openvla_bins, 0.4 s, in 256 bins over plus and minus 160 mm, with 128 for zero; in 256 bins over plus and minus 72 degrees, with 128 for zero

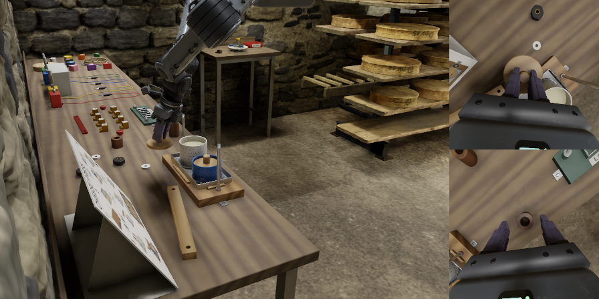R -218 -168 1664, -33 85 40, 5 -41 91, 66. L -214 -46 1288, -35 78 52, 44 -36 82, 21. Base. Camera 653, 1 -91 -41

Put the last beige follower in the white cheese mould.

128 128 128 128 128 128 178 195 109 150 128 147 136 0 128 128 128
